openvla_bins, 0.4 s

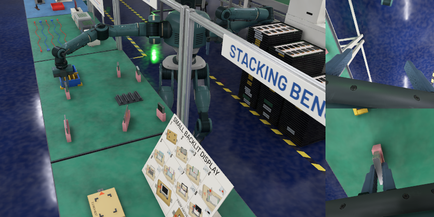R -575 -138 1800, 0 83 56, 93 -21 31, 11. L 302 -303 1636, 0 83 55, 100 -1 3, 110. Base. Camera 960, 0 -83 -55

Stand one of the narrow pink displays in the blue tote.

120 80 119 128 127 128 19 128 128 128 128 128 128 255 128 128 128
